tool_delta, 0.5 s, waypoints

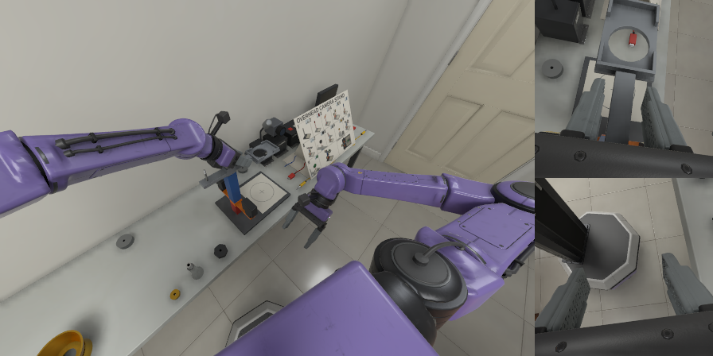R 93 537 236, -45 78 -44, -70 0 71, 78. L -80 394 429, 50 72 49, 70 0 -72, 41. Base. Camera 660, 0 75 66, 100 0 0

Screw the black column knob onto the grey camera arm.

R612577502513496500500 L503485404502507497500 B500500500
